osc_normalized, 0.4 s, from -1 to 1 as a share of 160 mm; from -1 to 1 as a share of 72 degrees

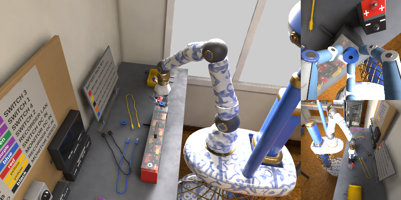R 384 -215 155, -1 0 -100, -98 -21 1, 36, tips 0 -26 147, 22 13 146, -22 13 146. Base. Camera 304 771 1075, 11 -73 -67, -99 -16 2

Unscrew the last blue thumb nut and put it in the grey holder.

[0.001, 0.001, -0.001, -0.001, -0.002, -0.255, 0.50, 0.000, 0.000, 0.000, 0.000, 0.000, 0.000, 0.000, 0.000, 0.000, 0.000, 0.000, 0.000]
